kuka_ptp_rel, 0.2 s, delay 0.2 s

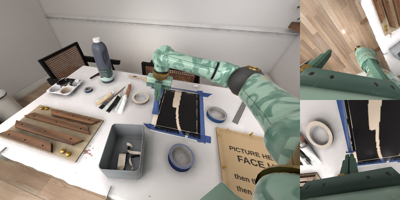R joints 85 48 -72 86 118 -111 114, 566 -288 852, -1 9 -100, -66 -75 -6, 2. L joints 20 136 -6 110 163 -94 38, 386 432 1091, 0 0 -100, 0 -100 0, 110. Torso joints 233. Base. Head -29 44. Camera 185 -39 1271, 63 -35 -69, -48 -88 0

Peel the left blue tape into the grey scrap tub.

R: PTP_REL {A1 1.94, A2 -0.07, A3 2.09, A4 -3.89, A5 -1.87, A6 0.03, A7 -5.32}
R: GRIP(0.0)
L: PTP_REL {A1 -0.05, A2 -0.03, A3 0.00, A4 -0.05, A5 -0.02, A6 0.00, A7 -0.02}
